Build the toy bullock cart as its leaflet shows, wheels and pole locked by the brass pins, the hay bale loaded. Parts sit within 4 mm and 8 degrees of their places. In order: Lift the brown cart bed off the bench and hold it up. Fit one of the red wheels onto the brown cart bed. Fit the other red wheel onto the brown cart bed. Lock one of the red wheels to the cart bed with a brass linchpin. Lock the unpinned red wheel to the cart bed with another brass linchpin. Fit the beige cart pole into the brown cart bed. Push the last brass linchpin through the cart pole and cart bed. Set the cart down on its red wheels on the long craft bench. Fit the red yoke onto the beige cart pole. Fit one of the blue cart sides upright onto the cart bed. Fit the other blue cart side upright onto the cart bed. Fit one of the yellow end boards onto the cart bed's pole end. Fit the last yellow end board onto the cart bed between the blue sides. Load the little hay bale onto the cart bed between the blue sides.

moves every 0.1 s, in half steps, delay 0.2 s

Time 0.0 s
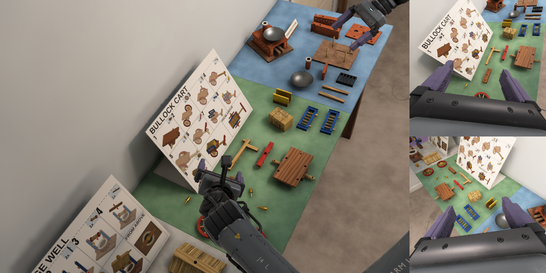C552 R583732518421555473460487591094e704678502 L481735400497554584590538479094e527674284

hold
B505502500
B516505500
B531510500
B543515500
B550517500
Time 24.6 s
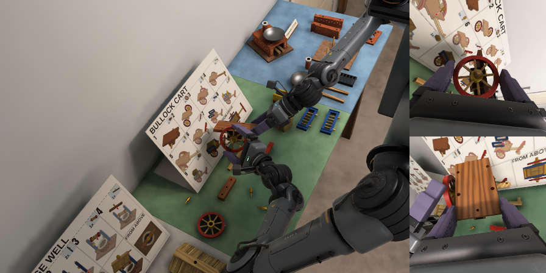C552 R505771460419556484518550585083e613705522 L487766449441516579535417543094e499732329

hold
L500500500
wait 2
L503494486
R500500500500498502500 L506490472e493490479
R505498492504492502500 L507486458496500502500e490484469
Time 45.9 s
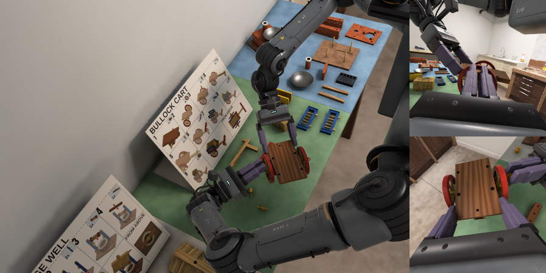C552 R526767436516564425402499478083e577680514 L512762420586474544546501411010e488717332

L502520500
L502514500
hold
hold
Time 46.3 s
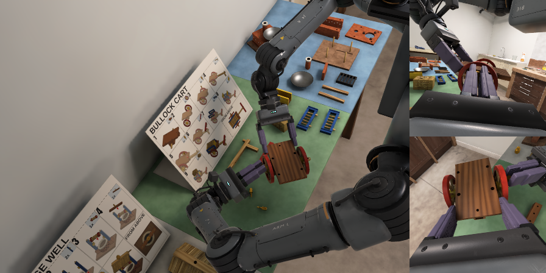C552 R526767436516564425402499478083e577680514 L512764420586474544546501411010e488718334

L500500500
hold
L500502500500500500510
hold
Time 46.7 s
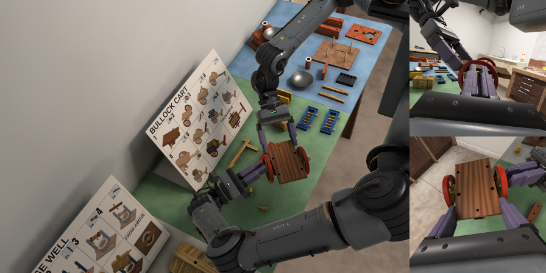C552 R526767436516564425402499478083e577680514 L512765420586474544546501411010e489719334

L500500500
hold
hold
hold
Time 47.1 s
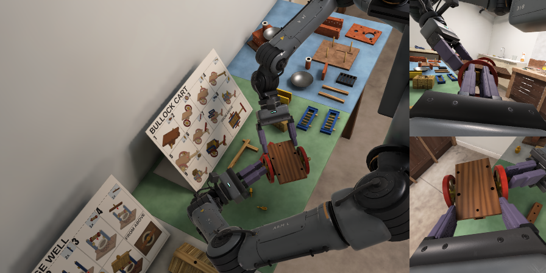C552 R526767436516564425402499478083e577680514 L512765420586474544546501411020e489719334

hold
hold
hold
R498500504 L486490495
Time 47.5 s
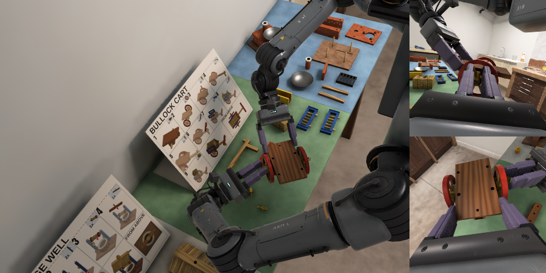C552 R526767436516564425402499478083e577680514 L512765420586474544546501411020e489719334

R495502508500504500500 L472482492496496504540
R489506519500514500500 L464484500489490511540
R482510533498522500500 L465492512485484517540
R477514549498528498500 L468502526483482519540
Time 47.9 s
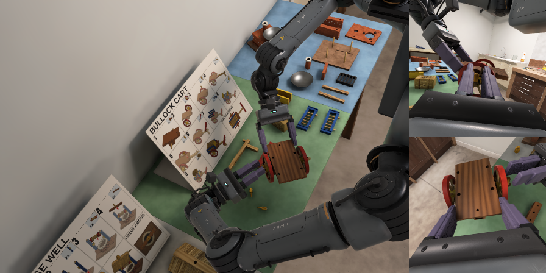C552 R526768437515564425402499479083e577680515 L509763420586476546547500412020e488717332

R472518556500532500500 L468510534481480521540
R470518560500536500500 L469516544481480521540
R472520562498536500500 L471524550481480521539
R470520564498534500500 L474528556481480521500e497500512
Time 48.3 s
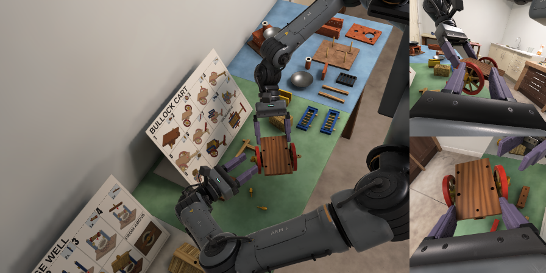C552 R521771446500564424400499500083e585683519 L502763424581494559558497419055e485711327

R470520564500534500500 L476530556481480521500
R470518562500534500500 L476532556480480523500
R472518560500534500500 L476530556480480523500
R474518556500532502500 L476526551483482519500
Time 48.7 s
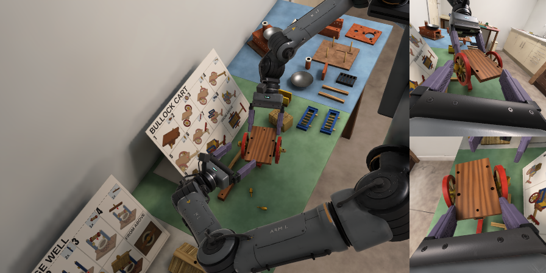C552 R514776460480564426404500526083e594688522 L496769436570516569571495429094e485710329

R477514549498528502500 L477522541485484517500
R481510537498522500500 L482516531487486515500
R486506527500516500500 L487510519491490511500
R493504516500510500500 L491504509496494506500
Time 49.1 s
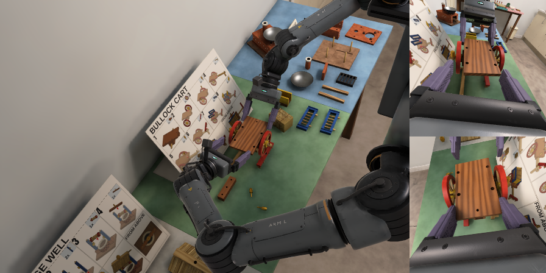C552 R509780472463564433413500549083e600692524 L491775447557535575580498440094e484709334

hold
R500498500500500502500
hold
hold
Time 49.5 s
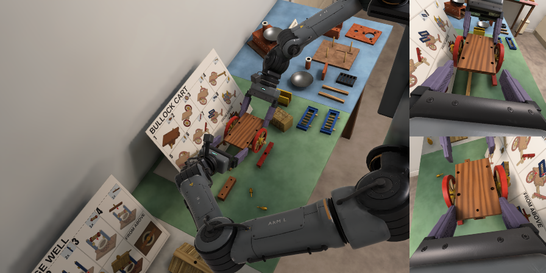C552 R507781476457564437417500556083e602693524 L489776450551541576583500444094e483709335

L507506513
L512512523
L516514525
L515512521
